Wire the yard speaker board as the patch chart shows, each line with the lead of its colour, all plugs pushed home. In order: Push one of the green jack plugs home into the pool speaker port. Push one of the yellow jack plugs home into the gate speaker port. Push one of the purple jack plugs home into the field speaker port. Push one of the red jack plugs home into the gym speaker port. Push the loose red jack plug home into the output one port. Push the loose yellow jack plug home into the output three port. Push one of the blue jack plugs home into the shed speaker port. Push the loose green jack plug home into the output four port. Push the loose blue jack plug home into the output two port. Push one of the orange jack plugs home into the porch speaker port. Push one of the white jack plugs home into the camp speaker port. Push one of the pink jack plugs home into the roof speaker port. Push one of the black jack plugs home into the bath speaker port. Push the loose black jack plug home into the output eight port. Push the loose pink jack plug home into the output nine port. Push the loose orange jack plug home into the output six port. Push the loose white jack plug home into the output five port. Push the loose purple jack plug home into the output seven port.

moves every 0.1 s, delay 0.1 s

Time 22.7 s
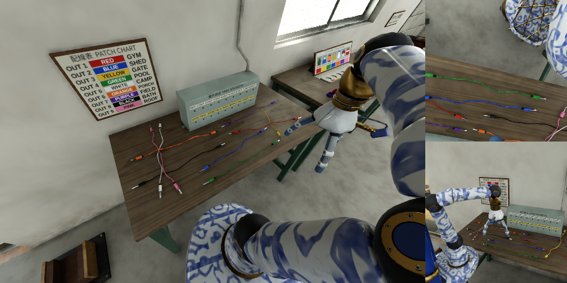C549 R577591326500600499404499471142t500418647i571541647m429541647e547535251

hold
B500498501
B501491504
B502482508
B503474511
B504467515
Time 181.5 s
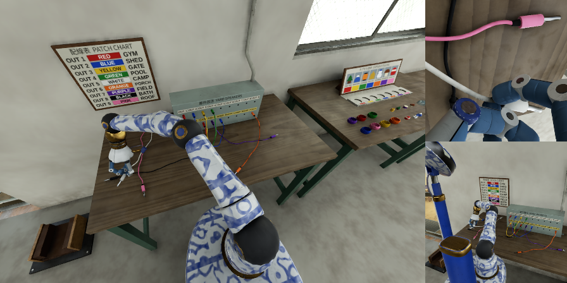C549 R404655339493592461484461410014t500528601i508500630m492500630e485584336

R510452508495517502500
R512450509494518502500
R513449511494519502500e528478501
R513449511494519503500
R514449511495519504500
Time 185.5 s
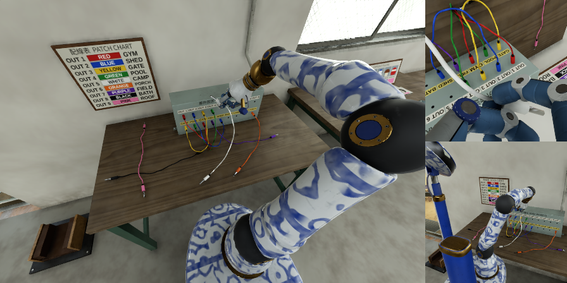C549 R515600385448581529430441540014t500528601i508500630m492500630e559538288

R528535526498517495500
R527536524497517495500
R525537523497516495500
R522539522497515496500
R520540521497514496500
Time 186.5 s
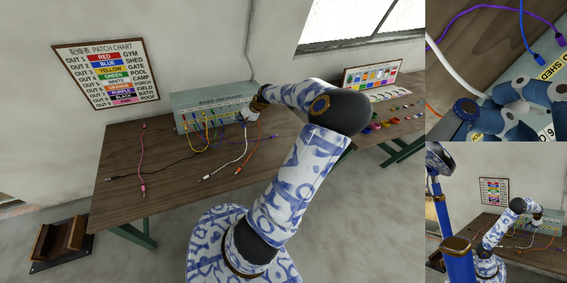C549 R541645408477590537455457578013t500528601i508500630m492500630e561551315

R513542518497511497500
R509536521498509498500
R504529524498507499500
R498518524499504499500
R495509521
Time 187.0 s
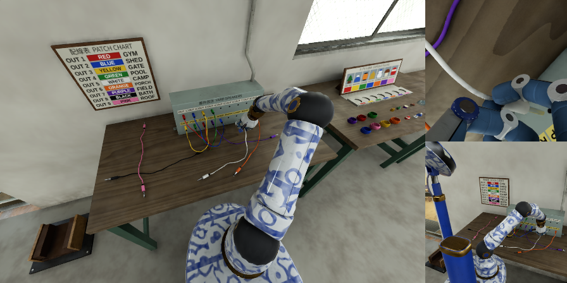C549 R546665419486593534467463587013t500528601i508500630m492500630e558563330

R496504512
hold
hold
R499499500
hold
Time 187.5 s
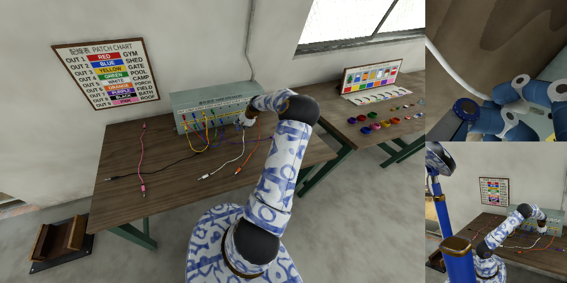C549 R545666424487593535467463587013t500528601i508500630m492500630e557565332

hold
R498497504497501499500
R497495509494502498500
R496494511493503497500
R497494510493503497500
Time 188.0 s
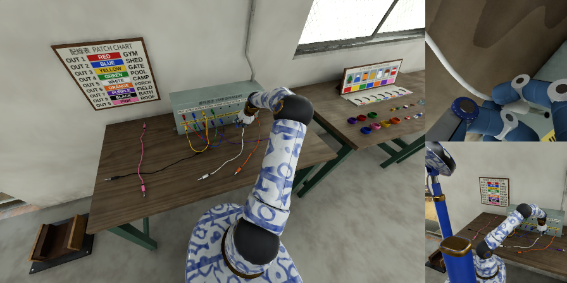C549 R544665426489595530468468589013t500528601i508500630m492500630e555566334

R498498509
R501503509
R501504508500500500500
R500502506
R498500505
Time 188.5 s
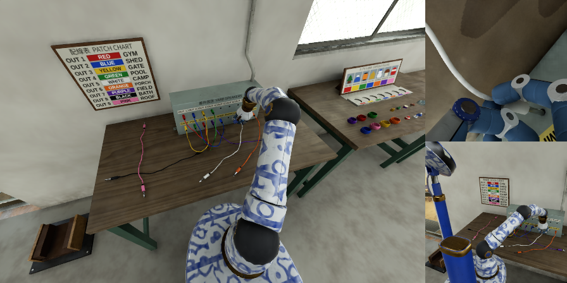C549 R544665431492597525469474592013t500528601i508500630m492500630e551573340

R498498505
hold
hold
R500499500
hold
R499500501
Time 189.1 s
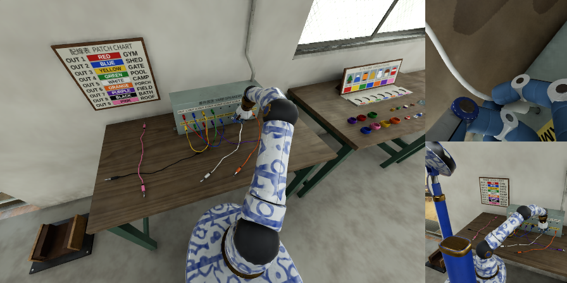C549 R543665432492596525469474591013t500527601i508500630m492500630e550574341

R498500504503500501500
R498500507506500502500
R497499509508500503500
R496499511508500503500
R496500511508501503500
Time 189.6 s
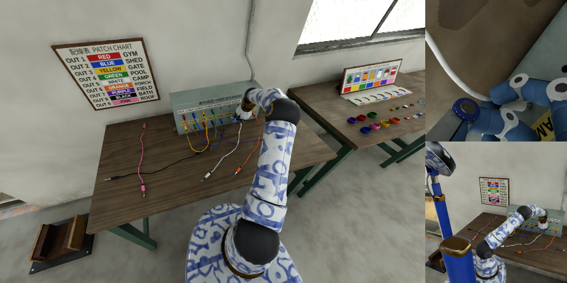C549 R542665436489593534471464588014t500528601i508497628m492497628e552573340

R496499512509501503500
R495500513509500503500
R494500515509500503500t500501502
R495500514508500503500m510504497
R496499511507500502500
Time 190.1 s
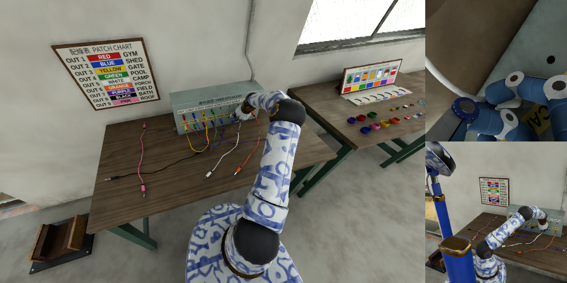C549 R541665440485587547474451583017t500528602i508493626m491493626e555572339

R496500511505500501500t500500499
Rt500499497i492506498
Rt500499498
hold
R497500507t500490515i498513509m500511509
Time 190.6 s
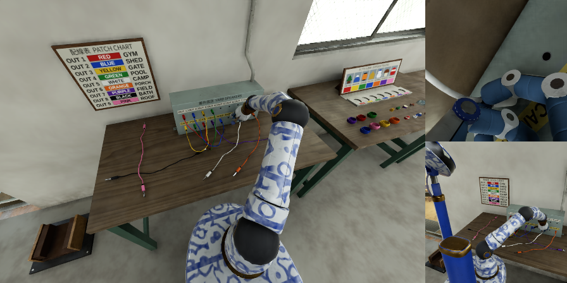C549 R540665442484584552475446580020t500528600i509490624m492490624e556572338

R498500503t500463531i504519511m494517511
R499500500t500459529i510524512m487523512
R499501499i512526510m486525510
R500503498t500473513i508524505m489521504
R502497493t500475513i501503499m500504499
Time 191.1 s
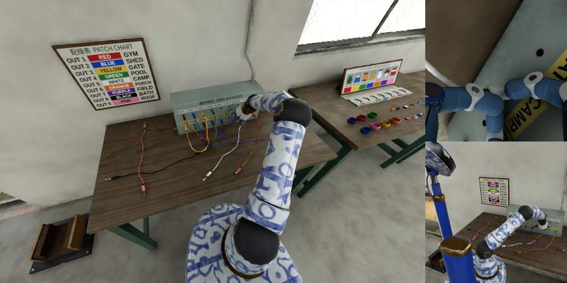C549 R541663440484584552475445580020t500495624i519515636m479514636e557570336

R502485492499499500500t500475512i497495497m505496497
R500475483498493500500t500481508
R496468472496486500500t500493502m504495498
R490473464494479499500t500507498i499498499
R483482461493474499500t500512496
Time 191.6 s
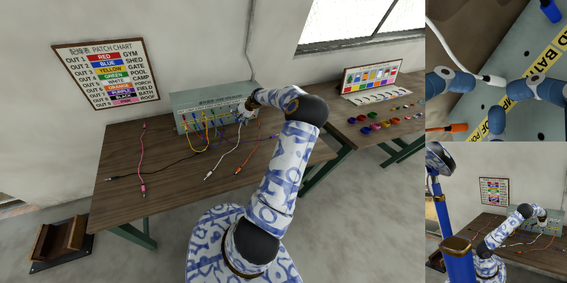C549 R538650428475586544459450576028t500471636i516510633m484509633e562562327

R477488461494471499500e518497485
R473491461495470498500e514499489
R470494462496469498500
R467496463496469498500
R465498464497469498500
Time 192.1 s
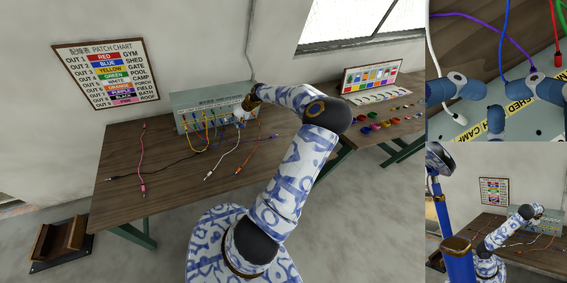C549 R523645407461590519423457546021t500482633i516509633m485509633e568560321

R463499465498469498500
R461501465498469498500
R460502466498469498500
R459502467499469498500
R458502467500469498500
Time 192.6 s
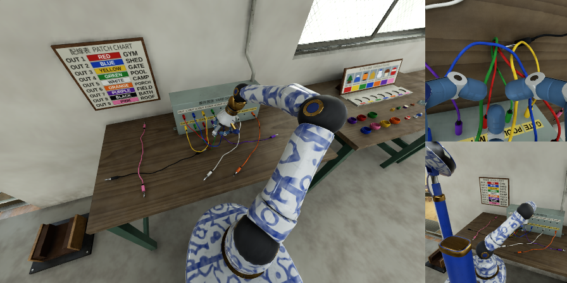C549 R502645387461592495408460496021t500482633i516509633m485509633e564560324

R456503467500469499500
R456505469500469499500
R455505469500469500500e481511520
R454505468500470500500e478512521
R455506469500470500500
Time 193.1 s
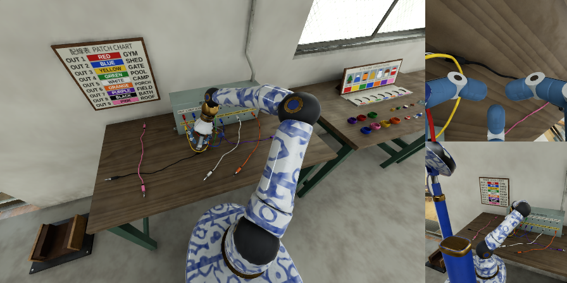C549 R478648369471592475425462445021t500482633i516509633m485509633e553564333

R454506469500469500500
R452506469500469500500
R451506469500470500500
R452507469501470501500
R452507469501470501500
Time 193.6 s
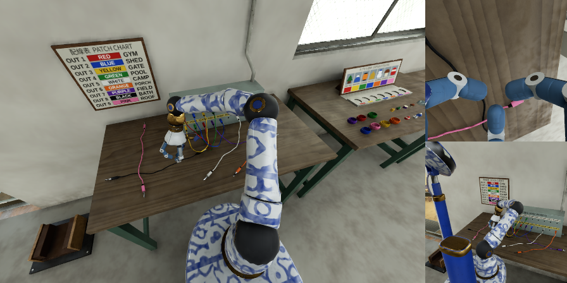C549 R453652351490593464469462413021t500482633i516509633m485509633e531571342

R452506469500470501500
R452507469500470501500
R452507469500470501500e443523498
R453508468500470501500e441524492
R457513471500472501500e445523487
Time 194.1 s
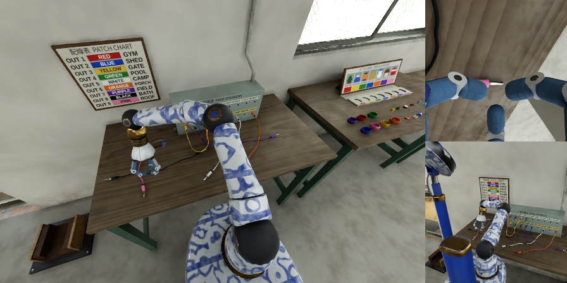C549 R427655334511592463523462410021t500482633i516509633m485509633e499583342

R462518475501476501500e451523485
R476522484501485501500
R491522493
R499513500500499501500
R500504500
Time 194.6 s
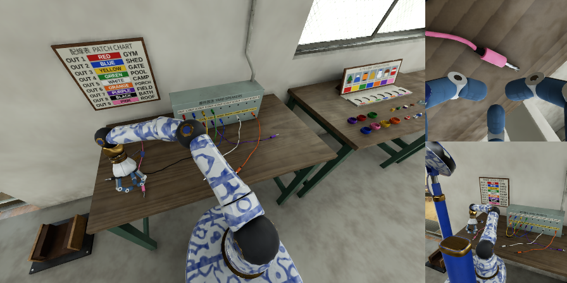C549 R416666327518593467544462419021t500482633i516509633m485509633e484592338

hold
hold
Rt500507503
Rt500511504
Rt500517496
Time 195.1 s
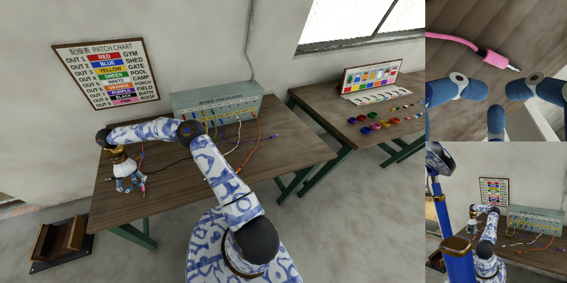C549 R417666327518593467544462419017t500487635i516509633m485509633e485592338

Rt500521487
Rt500521486
Rt500519484
Rt500517483
Rt500515482
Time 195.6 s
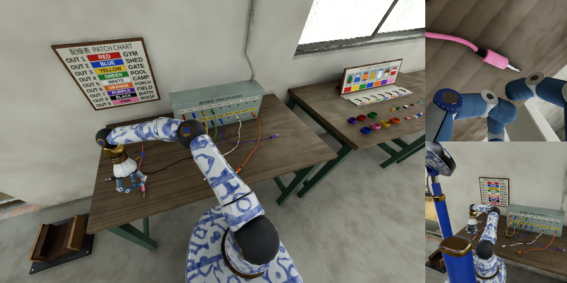C549 R417666327518593467544462419019t500517616i516509633m485509633e485592338

Rt500511486
hold
Rt500503496
hold
R501501502t500501500
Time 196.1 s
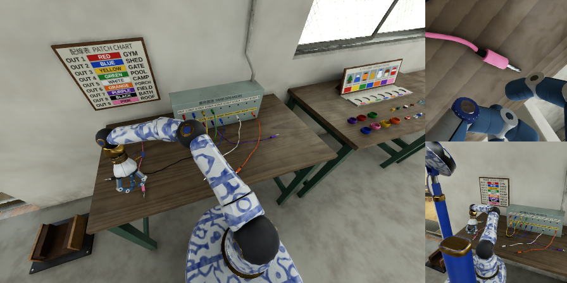C549 R417666327518593467544462419027t500528602i516509633m485509633e485592338

R502506509500501500500
R504512516t500500501
R505516517501501500500
R505517515t500499499
R503517509t500499498
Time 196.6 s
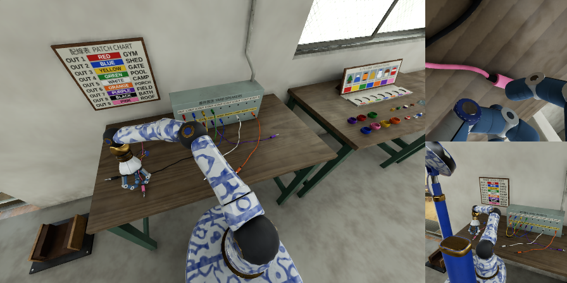C549 R418672334518593467543463418027t500528602i516509633m485509633e485595340

R500515504
R500509501t500500499
hold
Rt500501501
hold
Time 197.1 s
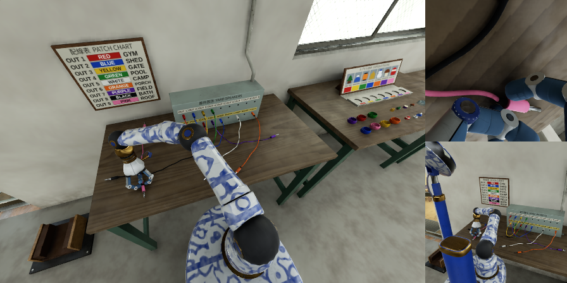C549 R419677335517593467543463418027t500528601i516509633m485509633e485598340

Rt500500502i492496502m508496502
Rt500500501i492495501m509495499
Ri489494496m511494495
Rt500500498i488493491m512493491
Ri487493489m513493489
Ri486495488m513495488
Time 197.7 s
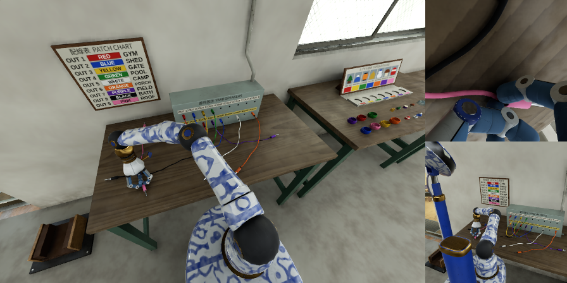C549 R419677335517593467543463418015t500528601i509502632m492502632e485598340

Ri485498488m514497488
Ri485500490m514499490
Rt500500501
Ri486500491
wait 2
R500489503499506500500
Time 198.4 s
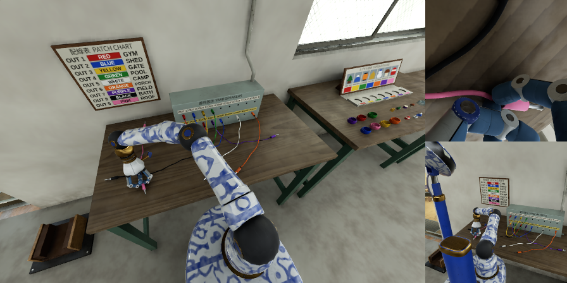C549 R419677335517593467543463418014t500528601i508500630m492500630e485598340

R500477506499512500500
R500467508499516500500
R500461510498519500500
R500457511497521500500e514483502
R500456512497522500500e515485502
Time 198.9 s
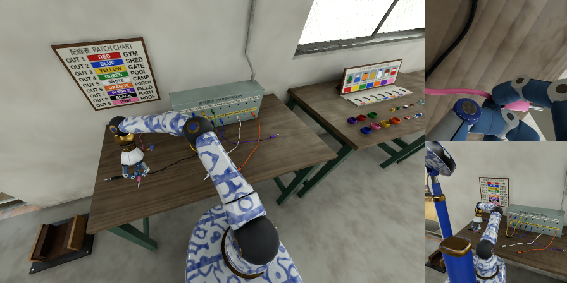C549 R418658339506592461516461409014t500528601i508500630m492500630e491589341

R501456513496523500500
R501455515495525500500
R502454516494526501500
R502453516494526502500
R502453516494526502500
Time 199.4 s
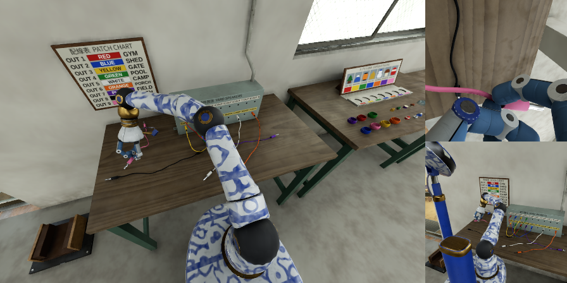C549 R418633348485588455474453416014t500528601i508500630m492500630e501579341

R502453516494526503500
R503453516494525504500
R504452515495525504500
R505450514495525504500
R506450513495523505500e522481492
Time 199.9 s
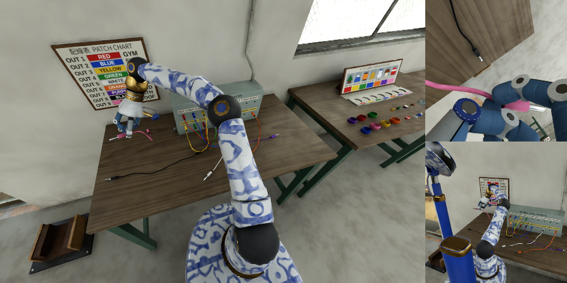C549 R419606357459582460441443443014t500528601i508500630m492500630e512567338

R507450512496522506500e522481491
R508450511496521506500
R509450509497519506500
R510451509497518506500
R511451509498517506500
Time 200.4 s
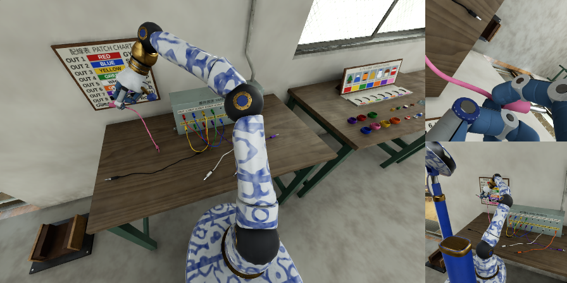C549 R423579363438575475431433472014t500528601i508500630m492500630e522556330

R512451508498516506500
R518456504499515505500
R527462499499514504500
R536472493499510503500
R541484489500506501500e536484473
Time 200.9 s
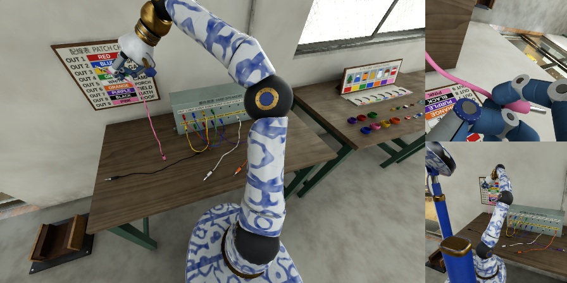C549 R435556365428568492432427492014t500528601i508500630m492500630e534545318

R543492487500503499500
R544494485500502499500
R544496485500502499500
R544498486499502498500
R543499488499501498500
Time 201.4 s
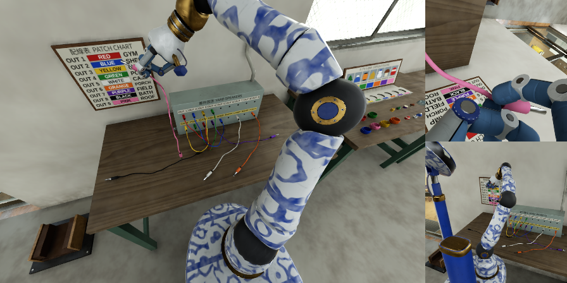C549 R459553358428569498431428497014t500528601i508500630m492500630e551539301

R542500489499501499500
R542501490499501499500
R541502491500501499500
R540503491500502499500
R540504492499502499500
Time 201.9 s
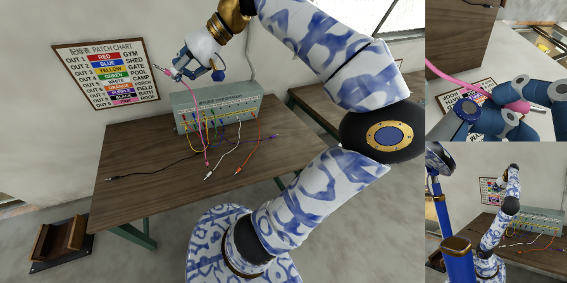C549 R481553352428570501430428500014t500528601i508500630m492500630e566542289

R536510495499502498500
R529518499500503499500
R518525503500503499500
R510530507500504499500
R511532513500506499500
